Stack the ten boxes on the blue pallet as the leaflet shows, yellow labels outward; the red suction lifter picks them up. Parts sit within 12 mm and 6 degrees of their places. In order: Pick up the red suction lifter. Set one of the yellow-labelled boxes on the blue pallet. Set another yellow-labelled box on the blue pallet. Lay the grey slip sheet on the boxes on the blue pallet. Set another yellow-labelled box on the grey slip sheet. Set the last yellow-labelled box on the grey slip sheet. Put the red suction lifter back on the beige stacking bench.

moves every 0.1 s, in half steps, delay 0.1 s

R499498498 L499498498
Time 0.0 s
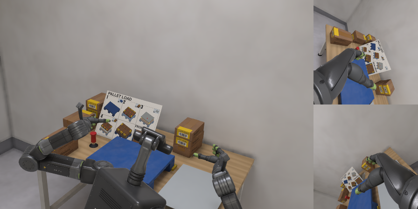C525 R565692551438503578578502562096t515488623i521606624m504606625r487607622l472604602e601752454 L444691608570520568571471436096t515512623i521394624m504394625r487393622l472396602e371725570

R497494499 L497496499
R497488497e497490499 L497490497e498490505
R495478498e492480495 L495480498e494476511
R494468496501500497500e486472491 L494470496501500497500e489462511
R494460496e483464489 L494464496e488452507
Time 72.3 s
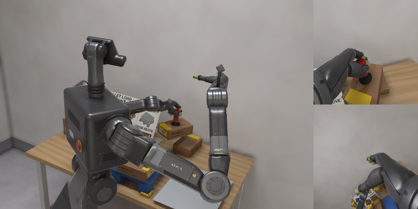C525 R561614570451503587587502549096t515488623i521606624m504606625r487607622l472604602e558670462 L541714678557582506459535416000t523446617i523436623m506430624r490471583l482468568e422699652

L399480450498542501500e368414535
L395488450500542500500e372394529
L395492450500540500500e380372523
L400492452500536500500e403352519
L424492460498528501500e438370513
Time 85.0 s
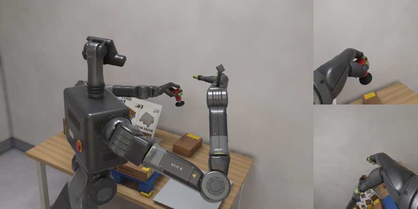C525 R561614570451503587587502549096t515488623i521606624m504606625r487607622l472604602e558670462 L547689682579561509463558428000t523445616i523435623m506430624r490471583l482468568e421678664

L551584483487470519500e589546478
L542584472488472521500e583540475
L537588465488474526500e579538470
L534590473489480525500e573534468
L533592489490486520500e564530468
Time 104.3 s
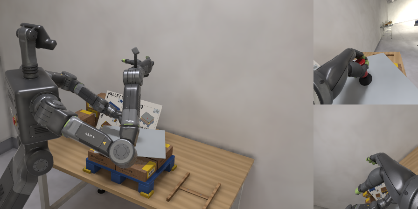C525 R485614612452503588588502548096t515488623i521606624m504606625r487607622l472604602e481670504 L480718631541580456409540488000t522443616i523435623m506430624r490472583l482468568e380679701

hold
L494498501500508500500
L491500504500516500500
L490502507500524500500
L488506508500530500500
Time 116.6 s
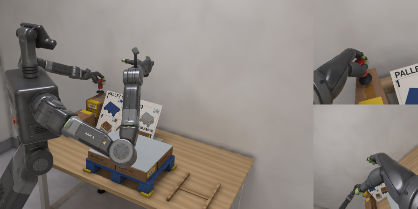C525 R485613612452503588588502548096t515488623i521606624m504606625r487607622l472604602e481670505 L419711778554583515467537413000t521442615i523435623m506429624r493470582l482468568e324655707

L509496500502462504500e514522502
L508500498504462505500
L505500497506462504500
L505504497507462501500
L503506496508462498500
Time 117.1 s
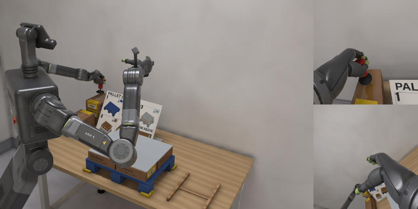C525 R485613612452503588588502548096t515488623i521606624m504606625r487607622l472604602e481670505 L420712779544583534496539408000t522442615i523434623m506429624r491471582l482468568e328660708

L503508496510464498500
L502508495510464498500
L501508493512466497500
L501506493511470495500
L500504496509478496500
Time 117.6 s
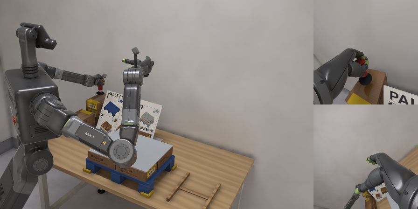C525 R485614612452503588588502548096t515488623i521606624m504606625r487607622l472604602e481670505 L420714779534578552524546415000t522442615i523434623m506429624r491471582l482468568e337667709

hold
hold
L498496496500498500500
hold
L501496497500500500500
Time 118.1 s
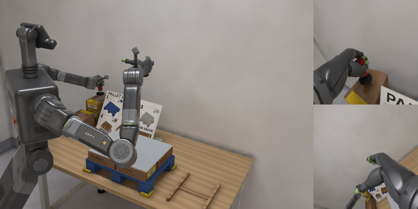C525 R485613612452503588588502548096t515488623i521606624m504606625r487607622l472604602e481670504 L420715779531577556529548417000t522442615i523434623m506429624r491471582l482468568e339669709

hold
hold
hold
Le498516496
Le494528492
Le493534490
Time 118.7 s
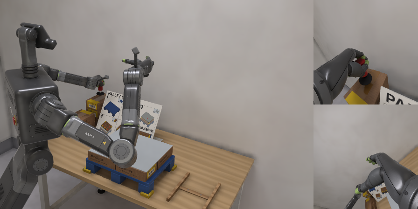C525 R485614612452503588588502548096t515488623i521606624m504606625r487607622l472604602e481671505 L420714779531577555529548417000t522442615i523434623m506429624r491471582l482468568e339672708

Le494536487
Le496538486
Le497540484
Le499540483
Le501544479
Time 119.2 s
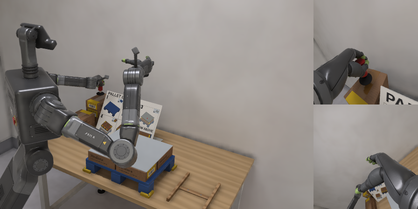C525 R485614612452503588588502548096t515488623i521606624m504606625r487607622l472604602e481670505 L420715779531577555529548417000t522442615i523434623m506429624r491471582l482468568e338681705

Le503546479
Le506550475
Le510550473
Le512552470
Le515548471
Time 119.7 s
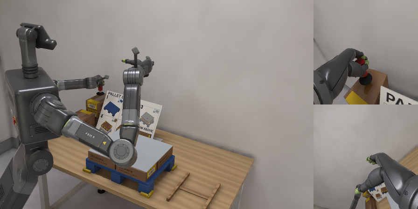C525 R485613612452503588588502548096t515488623i521606624m504606625r487607622l472604602e481670505 L420714779531577555529548417000t522442615i523434623m506429624r491471582l482468568e340693698

hold
hold
hold
hold
L499520498
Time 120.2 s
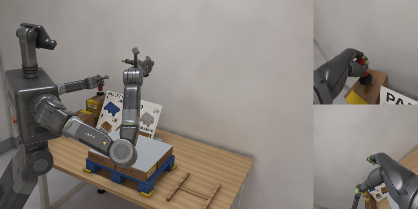C525 R485614612452503588588502548096t515488623i521606624m504606625r487607622l472604602e481671505 L420715779531577555529548417000t522442615i523434623m506429624r491471582l482468568e341697696

L498542496497500499500
L498546496
L499530498497500499500
L498514501496500497500
L496506502494500496500
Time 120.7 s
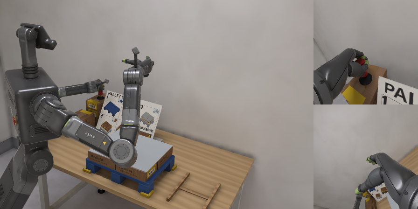C525 R485614612452503588588502548096t515488623i521606624m504606625r487607622l472604602e481671505 L420723779532578554529546416000t522442615i524434623m506429624r491471582l482468568e342699694

L496502502492500497500
L497500504t496480484r500498505
L498492501t495480484r500498507
L499478498501500502500t494480484r500496509
L501458497503500501500t492479483r499494510
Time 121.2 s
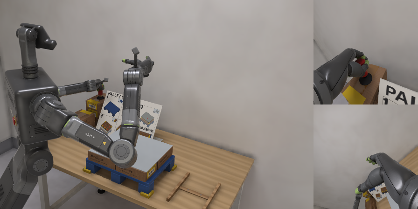C525 R485614612452503588588502548096t515488623i521606624m504606625r487607622l472604602e481671505 L420722779533580551529543414000t522442615i523434623m506429624r492472582l482468568e342698695

L500438496504500500500r498494511
L497432495t491479483
L497436493
L498456496
hold
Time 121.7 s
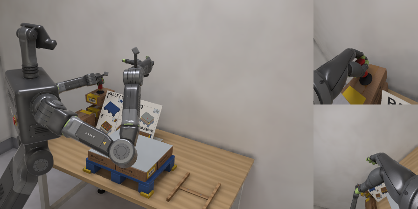C525 R485613612452503588588502548096t515488623i521606624m504606625r487607622l472604602e481671505 L420709779533579552530544415000t522442615i523434623m506429624r492472583l482468568e341695697

hold
L498494496501500502500
hold
hold
hold
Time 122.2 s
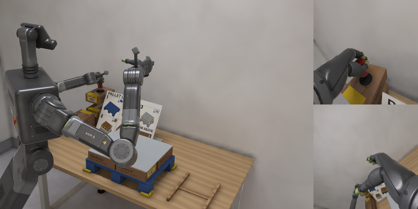C525 R485614612452503588588502548096t515488623i521606624m504606625r487607622l472604602e481671505 L420709779532579552529544415000t522442615i523434623m506429624r492472583l482468568e341695697

hold
L500466496
L500438496e502478514
L500404496e506466522
L499390494e509462524
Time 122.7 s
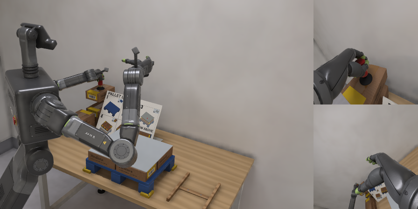C525 R485614612452503588588502548096t515488623i521606624m504606625r487607622l472604602e481670504 L420700779532579552529544415000t522442615i523434623m506429624r492472584l482468568e342692699

L503382483500504500500e510464522
L508390470501510502500e507466519
L520422440501522502500e492478511
L532458412500530500500e479492503
L537486396498536501500e472500498
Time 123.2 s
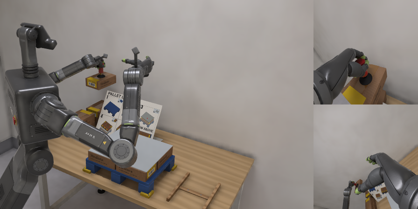C525 R485614612452503588588502548096t515488623i521606624m504606625r487607622l472604602e481671504 L425679769539579548518544412000t522442615i523434623m506429624r492472584l482468568e341685703

L538492394500538500500e474502497
L538494394501540502500e476502496
L538496394500540500500e482502495
L538494394498540501500e488502497
L537494392498540501500e493502499
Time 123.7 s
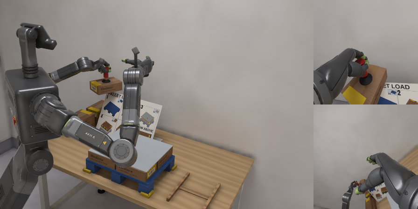C525 R485613612452503588588502548096t515488623i521606624m504606625r487607622l472604602e481670505 L436679743552579532488544411000t522442615i523434623m506429625r492472584l482468568e336686702

L537494392501540502500e499504498
L536494394500540500500e504504498
L539496395500540500500e508506498
L539500395498540501500e513508500
L536512399500540500500e514512496
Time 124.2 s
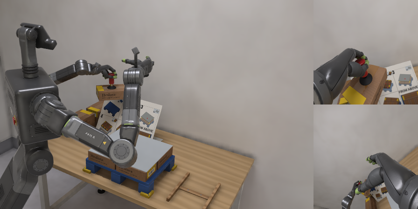C525 R485614612452503588588502548096t515488623i521606624m504606625r487607622l472604602e481670505 L447680716559579513459544420000t522442615i523434623m506429625r492472584l482468568e338688701

L535526400501538502500e512520492
L534540402501536502500e512526488
L534546407500536500500e511526486
L533552410500536500500e510528484
L531552410500536500500e514528482
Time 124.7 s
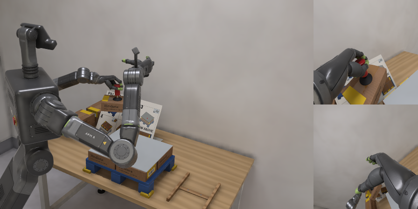C525 R485614612452503588588502548096t515488623i521606624m504606625r487607622l472604602e481671505 L457691692560580493435543437000t522442615i523434623m506429625r492472584l482468568e341694698

L533552410500536500500e518526483
L533550410500536500500e524524484
L533550411500536500500e528522485
L532550412500534500500e531520486
L527542425500528500500e528514489
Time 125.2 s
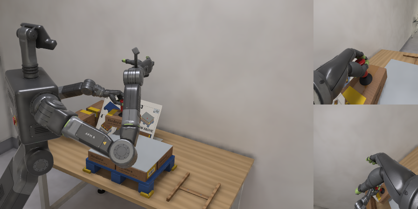C525 R485614612452503588588502548096t515488623i521606624m504606625r487607622l472604602e481670505 L467705669555580475419543460000t522442615i523434623m506429625r492472584l482468568e348701694

L520530444500522500500
L511512471502514499500
L502500490
hold
hold
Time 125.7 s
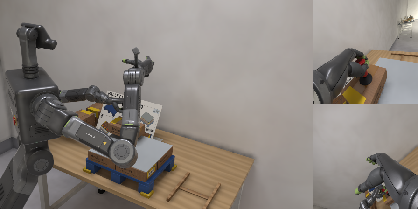C525 R485614612452503588588502548096t515488623i521606624m504606625r487607622l472604602e481670504 L470710662552580470415543469000t522442615i524434623m506429625r492472584l482468568e352702693

L496494500
hold
L496498500
L495512503501500497500
L493526503500502496500
L492528502
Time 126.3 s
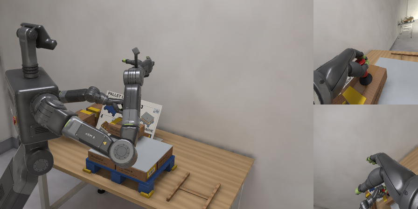C525 R485614612452503588588502548096t515488623i521606624m504606625r487607622l472604602e481670505 L470713662552579469416544469000t522442615i524434623m506429625r492472584l482468568e350703692

L494520501
L497514499502500499500
L500510500
L503506501498500510500
L508504503493500519500
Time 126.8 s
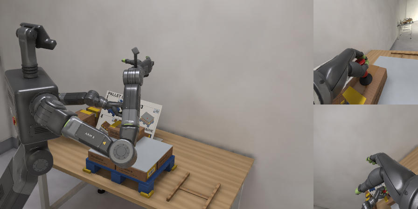C525 R485613612452503588588502548096t515488623i521606624m504606625r487607622l472604602e481670505 L469716662552579469415544470000t522442615i524434623m506429625r492472583l482468568e349703691

L514502507490498527500
L517500508488498530500
L515502508488500530500
L512502507489502527500
L509504505491500522500
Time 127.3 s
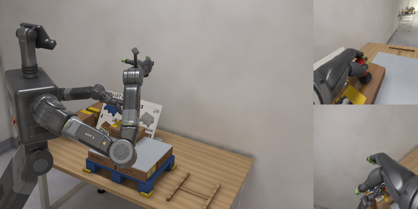C525 R485613612452503588588502548096t515488623i521606624m504606625r487607622l472604602e481670505 L472715663536585462409523466000t522442615i524434623m506428625r492472584l482468568e359698696

L508504503492500517500
L503506501496500511500
hold
hold
L491482504499498503500
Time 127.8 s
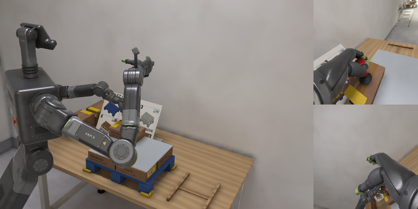C525 R485614612452503588588502548096t515488623i521606624m504606625r487607622l472604602e481670505 L473714664530586459408516466000t522442615i524434623m506428625r492472584l482468568e362696696

L481458511499496503500
L456450534501490497500
L430470553502484495500
L410488567503480492500e387464529
L407494570503478492500
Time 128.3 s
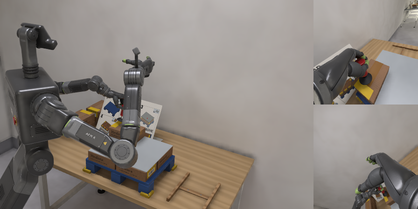C525 R485614612452503588588502548096t515488623i521606624m504606625r487607622l472604602e481671505 L461707673537586464412519456000t522442615i524434623m506428625r492472584l482468568e348691701

L411496573504478494500
L415496573504478494500
L419496576504478494500
L423496576506478493500
L435496573506478493500
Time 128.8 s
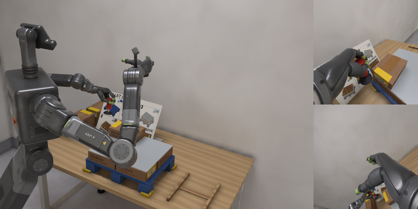C525 R485613612452503588588502548096t515488623i521606624m504606625r487607622l472604602e482671505 L440707692548584475424526441000t522442615i524434623m506428625r492472584l482468568e320672702

L444496568505480496500e451388503
L451496565505482496500
Re499500498 L457496569505482496500e496362506
L460498570505482496500e499396498
L459494586506476495500e491436491
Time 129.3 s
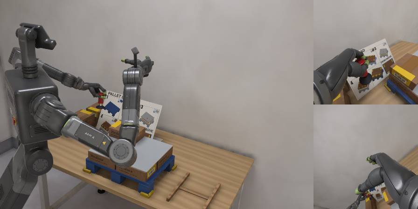C525 R485614612452503588588502548096t515488623i521606624m504606625r487607622l472604602e481671505 L427706710555583487436532431000t522441615i524434623m506428625r492472584l482468568e313643703

L458498595506474495500
L465498603506474495500
L473498606508476494500
L482498608509476496500
L490498606509474496500
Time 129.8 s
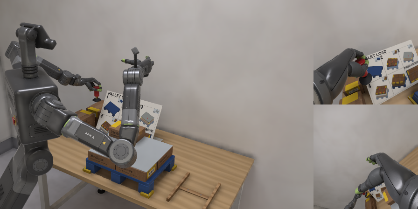C525 R485613612452503588588502548096t515488623i521606624m504606625r487607622l472604602e481670504 L418706736559580505453539421000t522441615i524434623m506428625r492472584l482468568e311639702

L495502606507474497500
L500510604507476497500
L503534596508480498500
L502558585508480498500
L504576575508482498500e527620496
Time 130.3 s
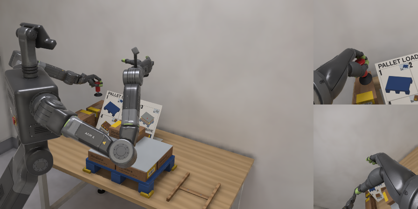C525 R485613612452503588588502548096t515488623i521606624m504606625r487607622l472604602e481670504 L417712762559578521469545416000t522441615i524434623m506428625r492472584l482468568e314657703

L506580570508484498500
L504574556506486499500
L505556544504490500500
L505532524504494500500
hold
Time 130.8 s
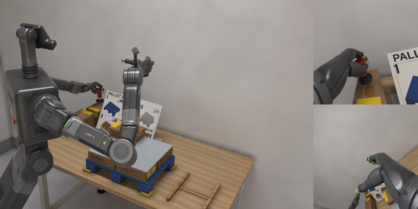C525 R485613612452503588588502548096t515488623i521606624m504606625r487607622l472604602e482671505 L417729776556577529478548415000t522441615i524434623m506428625r492472584l482468568e322678701

hold
hold
hold
L502522495496500502500
L506544493493500503500
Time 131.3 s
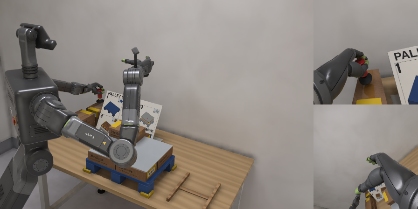C525 R485613612452503588588502548096t515488623i521606624m504606625r487607622l472604602e482671505 L418730776556577530478548415000t522441615i524434623m506428625r492472584l482468568e323680701

L506546495
L504526498
L500514500496500500500
L499506503492500502500
L499504503492500502500
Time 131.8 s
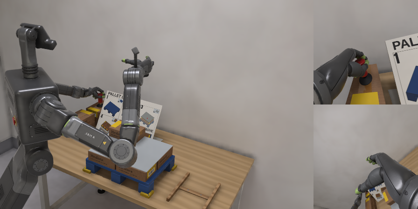C525 R485613612452503588588502548096t515488623i521606624m504606625r487607622l472604602e482671505 L418737776555579526478544413000t522441615i524434623m506428625r492472584l482468568e326683701

L501502502
L500492500
L499480498500500500500
L499458498502500499500
L500438496504500500500
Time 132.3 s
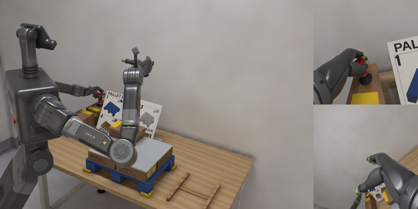C525 R485614613452503588588502548096t515488623i521606624m504606625r487607622l472604602e482671505 L419735776555580524478542412000t522441615i524434623m506428625r492472584l482468568e325680702

L497432495
L497438493
L496458497
hold
hold
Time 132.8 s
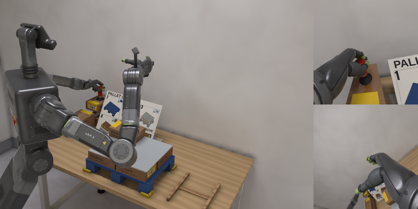C525 R485614612452503588588502548096t515488623i521606624m504606625r487607622l472604602e481671505 L418724776555580525478543413000t522441615i524434623m506428625r492472584l482468568e322672704

hold
hold
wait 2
L500490496
hold
L498490496
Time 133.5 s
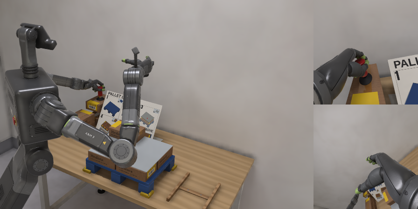C525 R485614612452503588588502548096t515488623i521606624m504606625r487607622l472604602e481671505 L419724776555580525477543413000t522441615i524434623m506428625r492472584l482468568e323672704

hold
L498492496
hold
L498480496
L498456496
L498426496
L498402496
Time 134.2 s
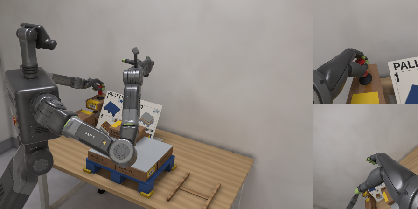C525 R485614612452503588588502548096t515488623i521606624m504606625r487607622l472604602e481671505 L419719776555579525478543413000t522441615i524434623m506428625r492472584l482468568e321667704

L497390495
L496386497
L498388496
L498388496
L497396495
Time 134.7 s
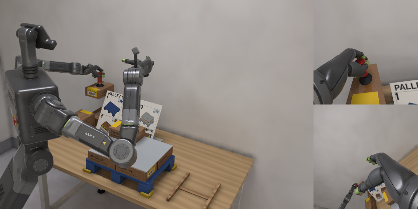C525 R485614612452503588588502548096t515488623i521606624m504606625r487607622l472604602e481671505 L418694776555580525478543413000t522441615i524434623m506428625r492472584l482468568e317655705

L497416495
L498442496
L498468496
L498488496
hold
